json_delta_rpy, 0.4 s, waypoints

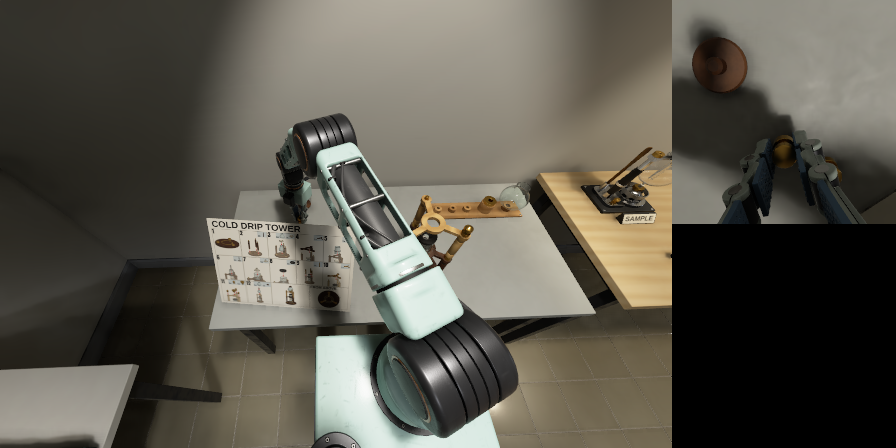R 596 249 772, 0 0 -100, -50 -87 0, 21. Base. Camera -7 133 1575, 58 -2 -82, -4 -100 0

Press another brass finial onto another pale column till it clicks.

{"arm": {"position": {"x": -36.2, "y": -104.4, "z": 97.4}, "rotation": {"roll": 0.0, "pitch": 0.3, "yaw": 0.0}, "grip": 0.07}, "base": {"forward": 0.0, "left": 0.2, "turn_left": 0.0}}
